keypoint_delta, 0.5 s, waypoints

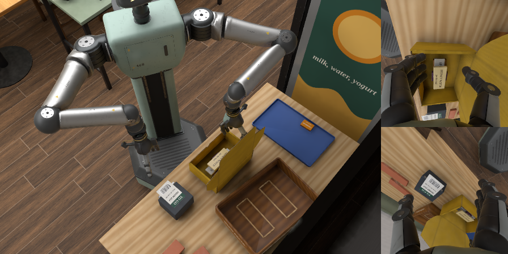R -248 1445 707, 17 95 -26, -1 26 97, 126, tips 0 -75 145, 23 74 147, 0 74 147, -23 74 147. L 130 1505 866, 9 98 -15, 71 -17 -69, 73, tips 0 46 145, 23 -45 147, 0 -45 147, -23 -44 147. Base. Camera 1646, -4 85 52, 100 5 0

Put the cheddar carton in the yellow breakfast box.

R500500500500500500500500500i500500500m500500500r500500500 L640512613536484501530506501t500501500i500499500m500499500r500500500 B500500500
